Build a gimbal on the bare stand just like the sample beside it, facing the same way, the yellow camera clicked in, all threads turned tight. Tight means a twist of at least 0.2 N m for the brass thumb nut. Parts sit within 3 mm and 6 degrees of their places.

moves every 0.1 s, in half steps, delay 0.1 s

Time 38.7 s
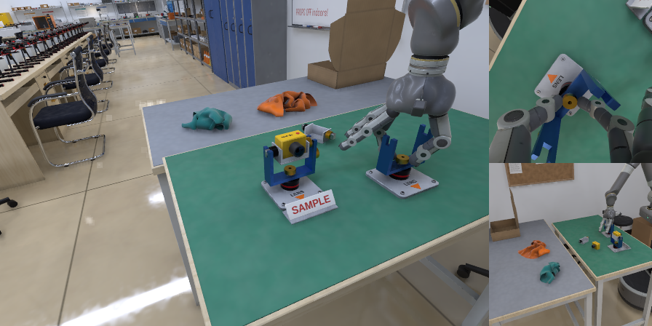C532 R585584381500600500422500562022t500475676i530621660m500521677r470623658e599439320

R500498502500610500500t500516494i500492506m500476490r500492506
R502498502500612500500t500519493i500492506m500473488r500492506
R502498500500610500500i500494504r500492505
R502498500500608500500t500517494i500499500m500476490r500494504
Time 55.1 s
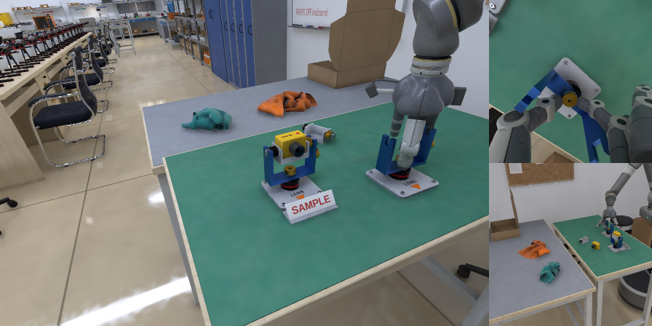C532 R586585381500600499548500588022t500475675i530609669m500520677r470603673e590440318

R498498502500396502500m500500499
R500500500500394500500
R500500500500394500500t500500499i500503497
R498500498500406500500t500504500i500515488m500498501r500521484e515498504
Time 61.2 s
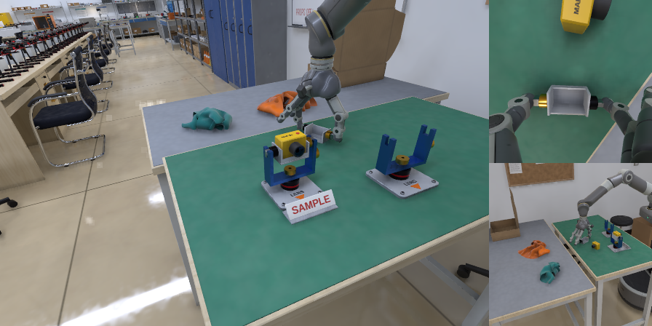C532 R550592439500600500432500573110t500429677i530618663m500563679r470619661e580476357

R502482498i500492506r500492506
R503462496500496500500i500492505r500492505
R515440476500484500500t500513501i500495504m500479499r500492505
R529424452500472500500r500492505
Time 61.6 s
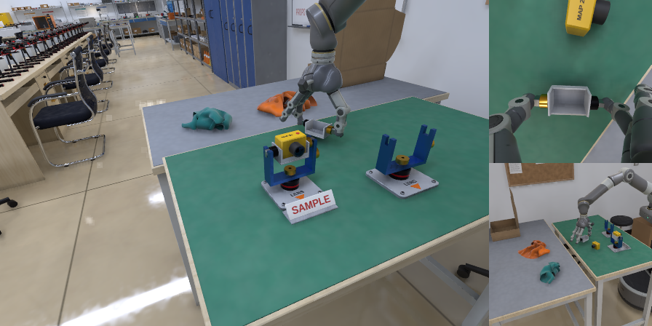C532 R551588438500600500431500572110t500430676i530609669m500563679r470611668e580474356

R544424426500458500500i500497502r500492505e535412435
R554436409500446498500i500498501r500492505
R559448400498440498500i500499500r500493504
R562452398498440498500i500499500
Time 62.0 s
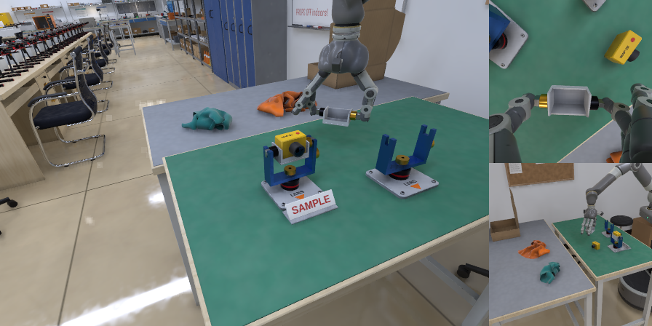C532 R560572421500600501409499542110t500430676i530605672m500563678r470600674e588455342

R564458398498438498500i500497501r500498501
R564460396498438498500i500495502r500499500
R562466398496440498500i500495503
R557474403496442498500i500494503r500499500
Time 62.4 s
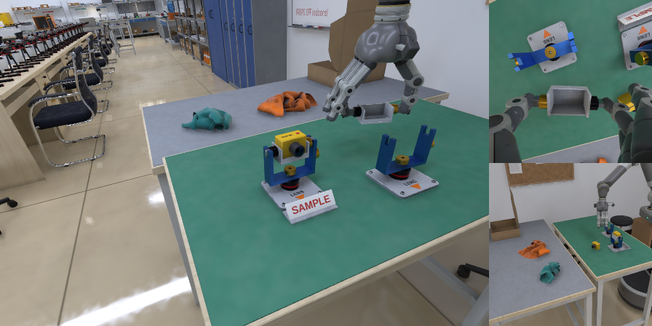C532 R574562398500600502400500496110t500429676i530601674m500563678r470596676e600440322

R549490420496452498500r500498501
R537504437498464498500
R522518465498480500500
R509522487498492500500
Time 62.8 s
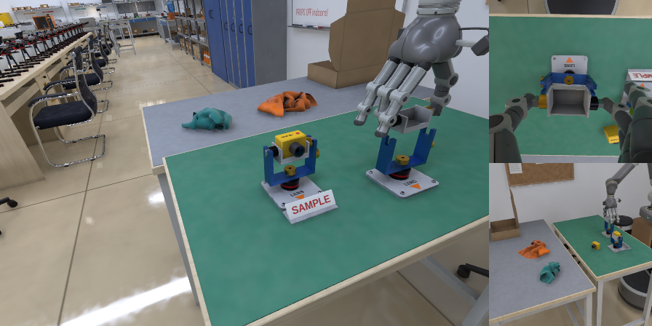C532 R583561381500600501407500464110t500429676i530596676m500562678r470595676e605433306

R502516500
R500504500498500498500
hold
R500500500
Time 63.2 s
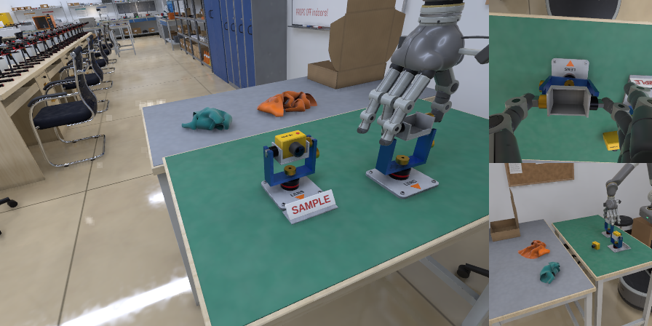C532 R584564381500600500407500462110t500429676i530596676m500562678r470594677e605433307

R500502500500502500500
R500504500500504502500
R500506500500508502500
R500508502500508502500
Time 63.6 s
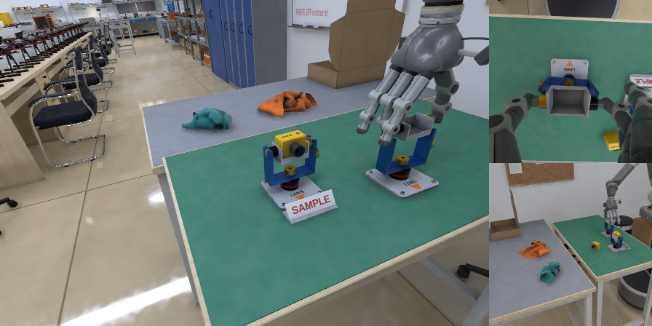C532 R584564381500600500407500464110t500429676i530596676m500562678r470594677e605433307

R498510502500506502500
R500512500
R500512500
R500510500
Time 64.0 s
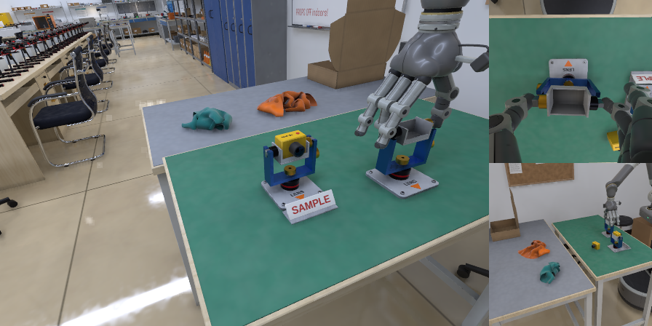C532 R584567381499600500405499468110t500429676i530596676m500562678r470594677e605434309

R500510500
R500510500
R500510500
R500512500
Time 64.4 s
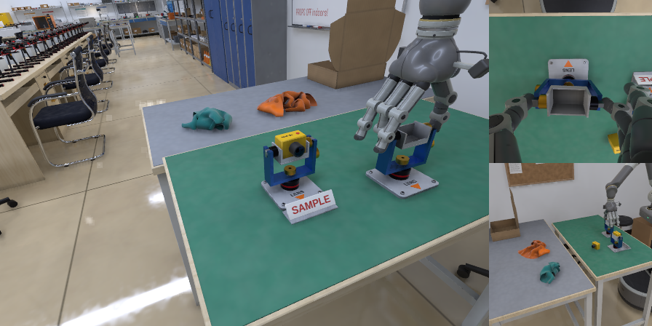C532 R584569381499600500405499468110t500429676i530596676m500562678r470594677e605434310

R500512500
R500510500
hold
hold
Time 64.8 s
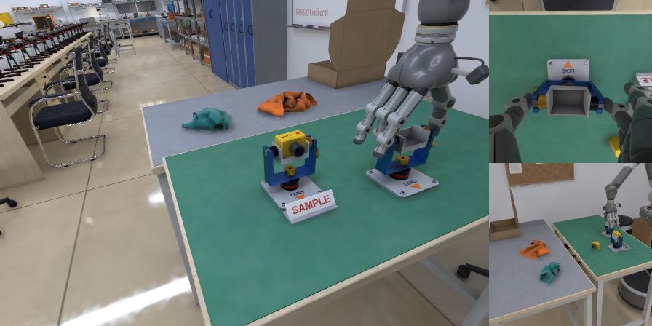C532 R584571381499600500405499468110t500429676i530596676m500562678r470594677e605435312

Rt500509501i500499500m500487500
R500500500t500502500i500499500m500497500
Rt500499500i500501500m500501500
Rt500497500i500501500m500502500
Rt500496501m500503501
Rt500494501i500503498m500507500r500504498
Rt500492501i500516491m500512500r500517491
Rt500495500i500520488r500520488
R502496500t500499499i500516490r500520487
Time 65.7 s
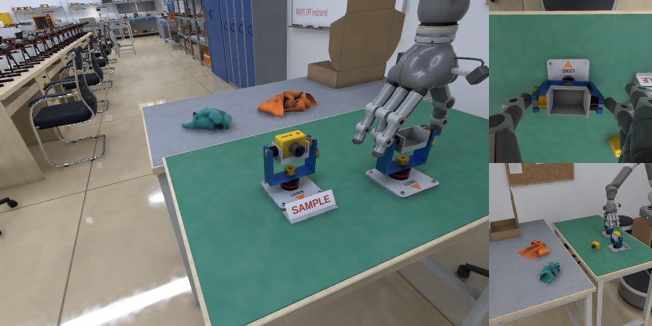C532 R584571381499600500405499468126t500421677i530601674m500571679r470600674e605435312

R500480500t500502499i500514490r500513490
R496460502i500511491m500497500r500511491
R487430508500498500500t500508500m500489500
R472408515500496500500t500510500
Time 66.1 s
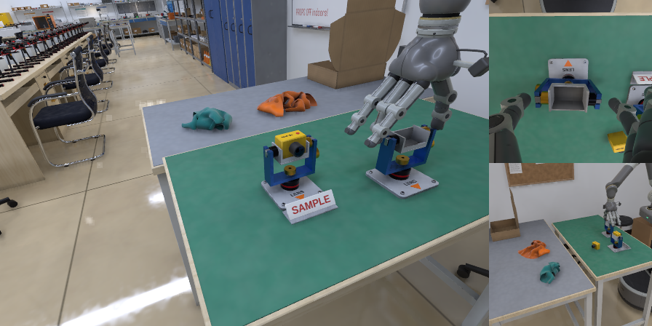C532 R583567381499600500405499468132t500420676i530621660m500576678r470621660e605434309

R445408531500492498500t500510500m500489500
R419426546500488498500t500508500m500489500
R398460559498486498500t500506500m500489500
R389492562498484500500t500507500m500489500
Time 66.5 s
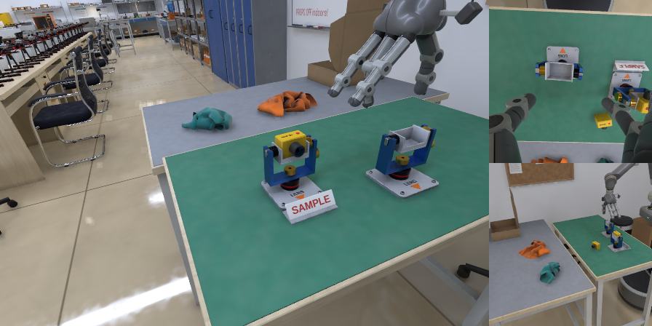C532 R572548388499600501407500462108t500430676i530625657m500562678r470624657e604433306

R389520562500484500500t500508500m500489500
R390540559500484500500t500509500m500495500
R394556559502484500500t500509500m500495500
R400568556502484502500t500509500
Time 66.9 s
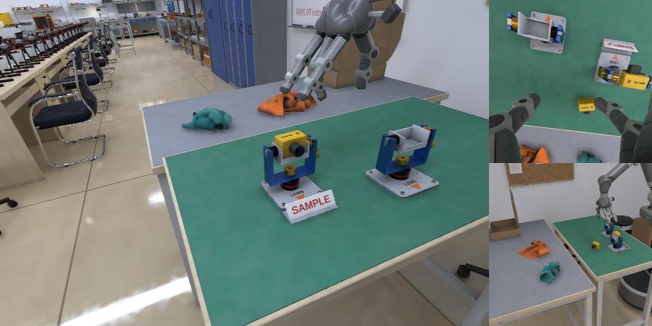C532 R549550401500600499412500452088t500438676i530625657m500550678r470624657e595442325

R411576549502486502500t500509500
R424582541502488502500t500501500i500499501m500494499
R443580529502492502500t500510499i500495504m500481497r500495504
R462572521502494502500t500502500i500499500m500498500r500501500
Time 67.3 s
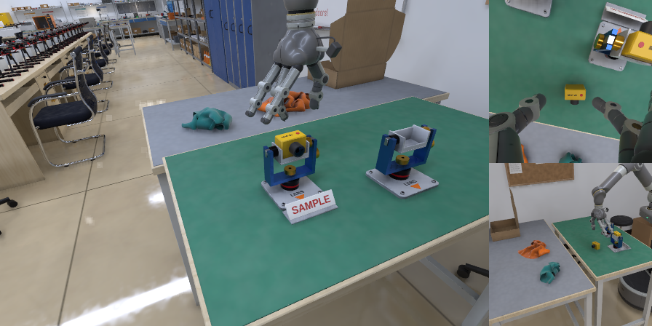C532 R530566413501600499418500443076t500447676i530625657m500547678r470624657e584457342

R481552510t500503500i500501499m500506501
R492534503
R498518500
hold
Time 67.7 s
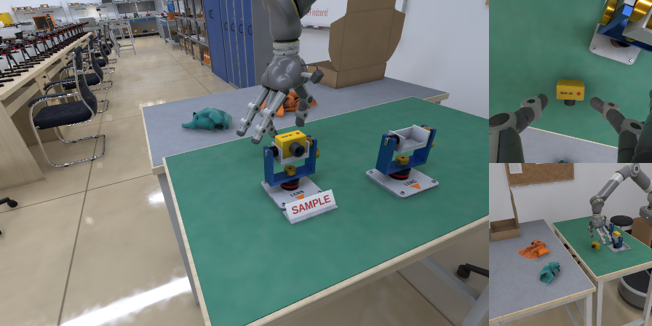C532 R524578416501600499419500441072t500450676i530624657m500545678r470624657e579464347

hold
hold
R500508500
R500520500
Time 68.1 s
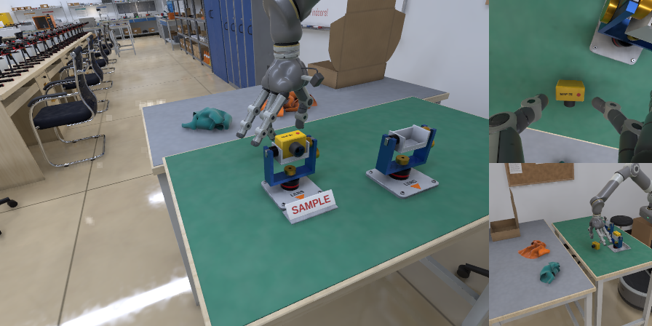C532 R524579416500600500419500441073t500450676i530624657m500547678r470624657e579464347

R500530500
R500532500t500504500m500496500
R502526500t500512500m500488500
R502518500t500512500m500488500
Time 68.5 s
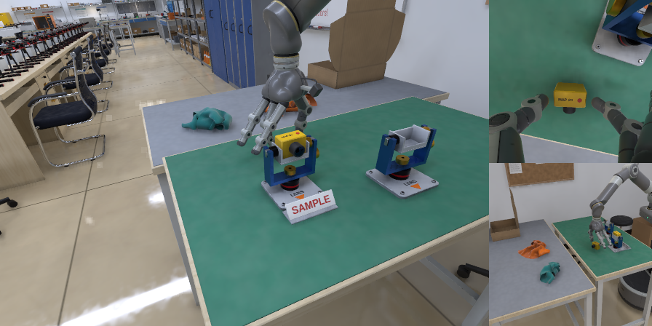C532 R524586416500600500419500441070t500452676i530624657m500545678r470625657e578467349

Rt500512500m500488500
R500502500t500502499m500496499
Rt500508498i500496504m500486496r500495504
Rt500515496i500493506m500475492r500493506
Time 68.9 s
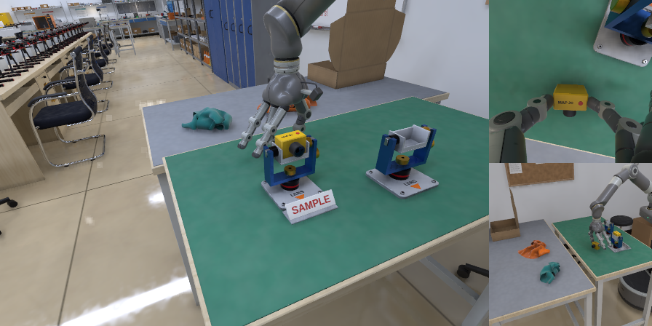C532 R524587416500600500419500441054t500460676i530624657m500538679r470625657e578468350

Rt500519495i500493506m500470491r500493506
Ri500492506m500472491r500492506
R500496500t500520495i500492506m500470491r500492506
R502484500500502500500i500492506r500492505
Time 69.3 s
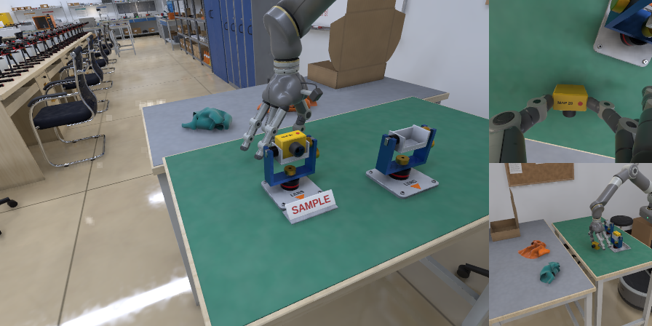C532 R524587416500600500419500441051t500461676i530616664m500536678r470615664e578468350

R506466497500508500500t500520495i500492505r500492505
R519438490500528500500i500492505r500492505
R532418482500550500500i500493504r500492505
R545414474500574500500i500493504r500492505
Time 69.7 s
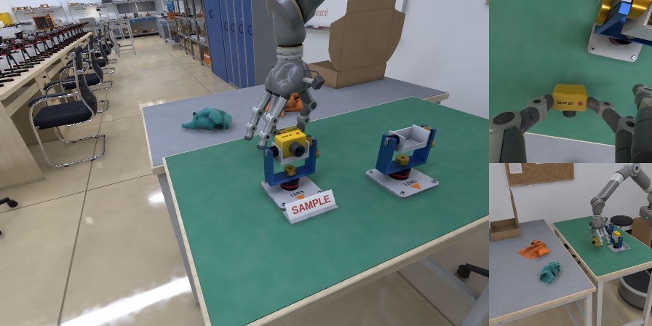C532 R527578414500600500411500454051t500461676i530606671m500536678r470606671e580463346

R557422469500590500500i500494503r500492504
R560434467500596500500
R562442466498598500500i500496502r500496502
R560452467498598500500
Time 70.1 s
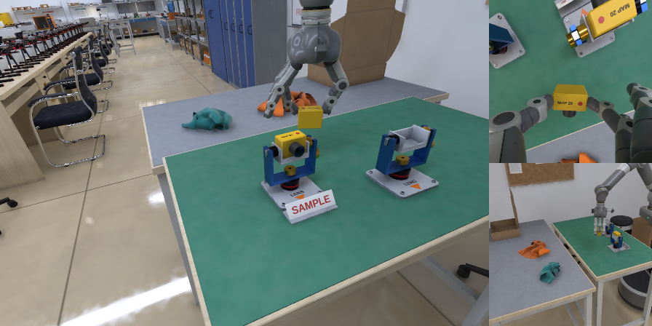C532 R538563408499600501401499511051t500461676i530600674m500536678r470597675e585449333

R560458467498598498500i500496501r500498501
R560464467498598498500
R560468467498598500500
R562472466498598500500
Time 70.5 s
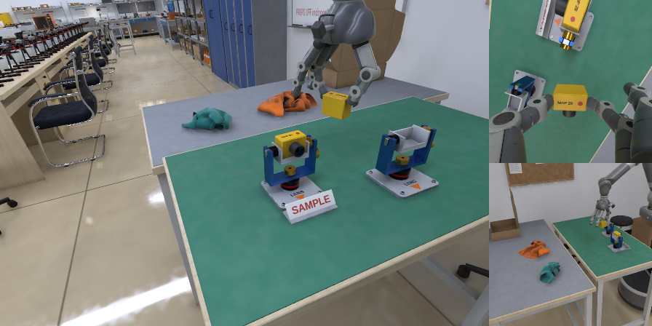C532 R553553399500600501444499583051t500461676i530595676m500536678r470595676e589440320

R560474467498596500500
R559478469498596500500
R561484469498598498500
R560490467498598498500
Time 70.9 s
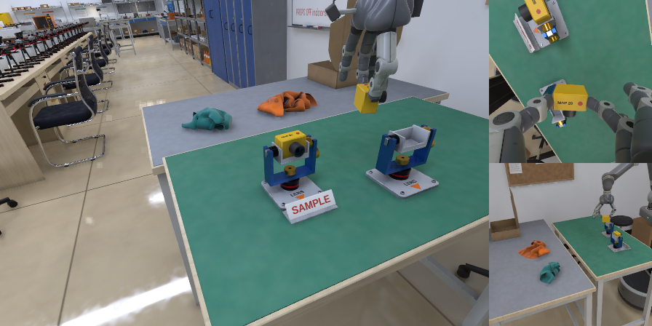C532 R566547392499600501516499599051t500461676i530595676m500536678r470595676e594435309

R560494467498598500500
R559502469500592500500
R553512472500584498500
R542524477498570498500
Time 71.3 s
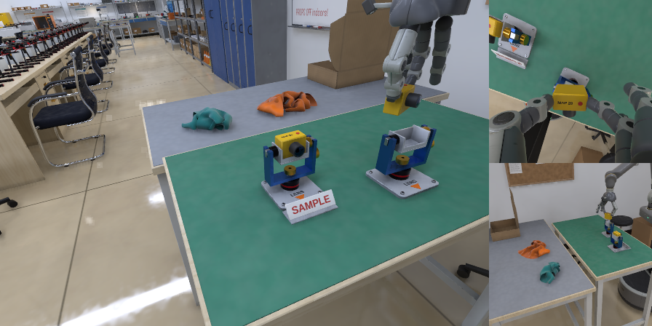C532 R579547385499600501578500563051t500461676i530595676m500536678r470595676e599432300

R532534482498552500500
R519532490500530500500
R507524495500512498500
R502512498
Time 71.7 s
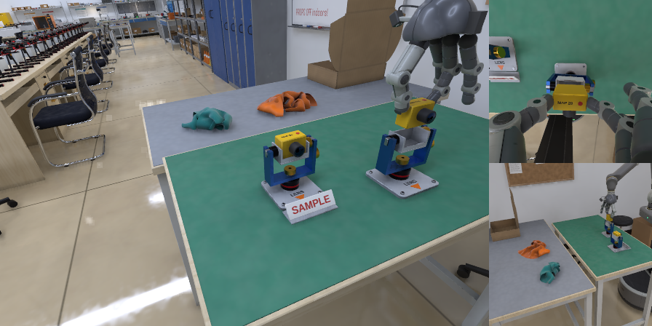C532 R585553381499600500594501534051t500461676i530595676m500536678r470595676e601431299

R500504500500500500500
hold
hold
R498502500
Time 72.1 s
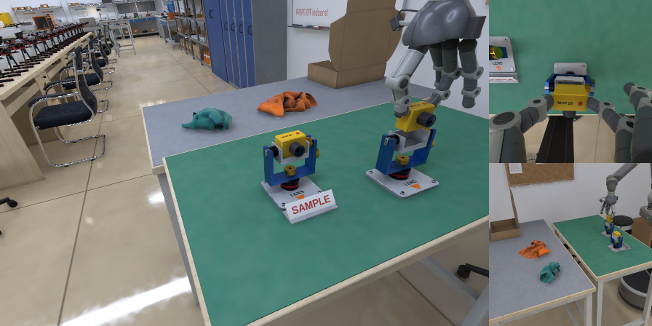C532 R585555381500600500595500533051t500461676i530595676m500536678r470595676e600432300

R498506500
R498508500
R500510500
R500510500
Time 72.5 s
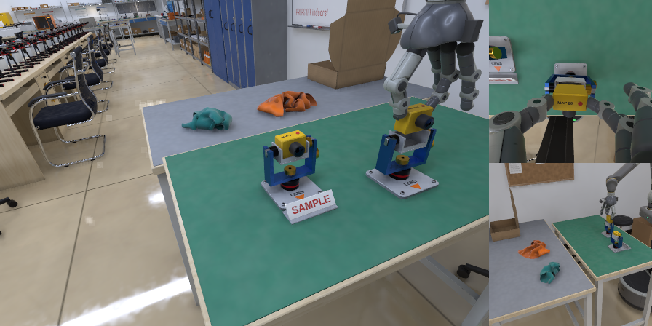C532 R585556381500600500594500533051t500461676i530595676m500536678r470595676e600432301

R500510500
R500510500
R500510500
R500510500
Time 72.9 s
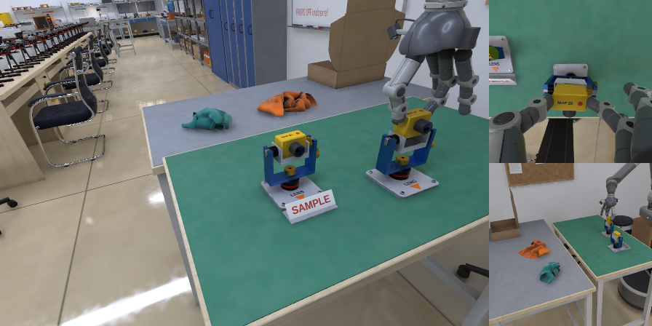C532 R585559381500600500594500533051t500461676i530595676m500536678r470595676e599432302

R500512500
R500512498
R500510498
R500510500
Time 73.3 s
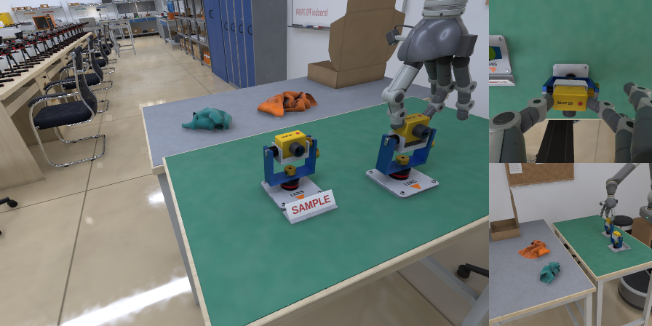C532 R585562381500600500594500533051t500461676i530595676m500536678r470595676e598433303

R500510500
R500510500
R502510500
R502508500
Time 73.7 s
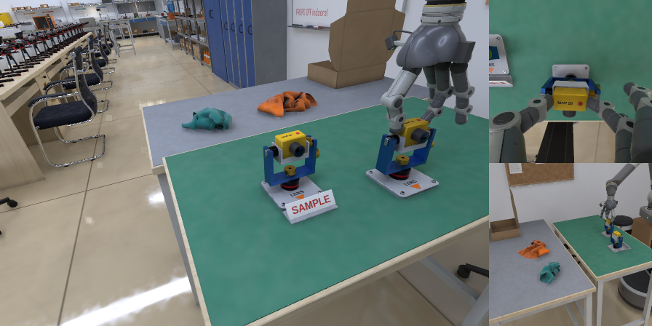C532 R585564381500600500594500533051t500461676i530595676m500536678r470595676e598433305

hold
hold
Rt500515496m500477494
R500498500t500505499m500492499
Rt500499500m500501500
